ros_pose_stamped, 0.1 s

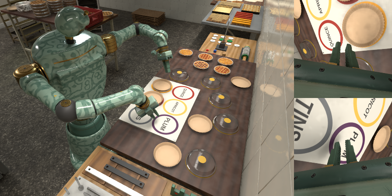R 575 122 58, 25 45 -86, 43 74 52, 14. L 423 436 124, 47 -17 -87, -82 30 -50, 13. Base. Camera 990 -434 790, -49 57 -66, 76 65 0
right_pose: {position: {x: 0.5752, y: 0.1220, z: 0.0585}, orientation: {x: 0.248, y: 0.931, z: 0.259, w: 0.067}}
right_gripper: {position: 0.0136}
left_pose: {position: {x: 0.4234, y: 0.4355, z: 0.1237}, orientation: {x: -0.555, y: 0.791, z: -0.210, w: 0.147}}
left_gripper: {position: 0.0135}
base: {forward: 0.0000, left: 0.0000, turn_left: 0.000}

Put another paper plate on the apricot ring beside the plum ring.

right_pose: {position: {x: 0.5753, y: 0.1221, z: 0.0584}, orientation: {x: 0.248, y: 0.931, z: 0.259, w: 0.067}}
left_pose: {position: {x: 0.4235, y: 0.4356, z: 0.1236}, orientation: {x: -0.555, y: 0.791, z: -0.210, w: 0.147}}
base: {forward: 0.0255, left: -0.0116, turn_left: 0.028}
